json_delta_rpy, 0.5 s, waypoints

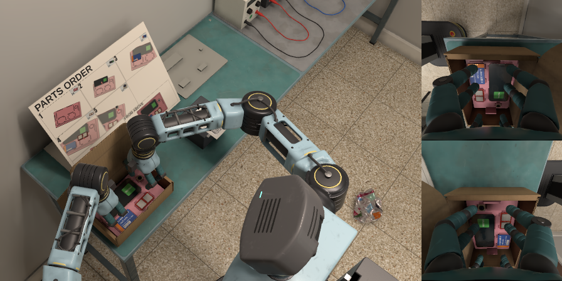R 501 -64 73, 0 5 -100, -100 -1 0, 47, tips 19 -31 131, 19 31 131, -19 31 131, -19 -31 131. L 500 81 73, 0 -6 -100, 100 1 0, 46, tips 18 31 131, 19 -31 131, -19 -31 131, -19 31 131. Base. Camera 43 306 1247, 28 -43 -86, -77 -64 6

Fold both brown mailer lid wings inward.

{"right": {"position": {"x": -0.5, "y": -0.1, "z": 127.8}, "thumb": {"thumb_x": 0.0, "thumb_y": 0.1, "thumb_z": 0.0}, "index": {"index_x": 0.0, "index_y": -0.3, "index_z": 0.0}, "middle": {"middle_x": 0.0, "middle_y": 0.1, "middle_z": -0.1}, "ring": {"ring_x": 0.0, "ring_y": -0.1, "ring_z": -0.4}}, "left": {"position": {"x": -0.2, "y": 0.0, "z": 127.9}, "grip": 0.42, "thumb": {"thumb_x": 0.0, "thumb_y": 0.1, "thumb_z": 0.0}, "index": {"index_x": 0.0, "index_y": -0.3, "index_z": 0.0}, "middle": {"middle_x": 0.0, "middle_y": -0.3, "middle_z": 0.0}, "ring": {"ring_x": 0.0, "ring_y": -0.1, "ring_z": 0.1}}}
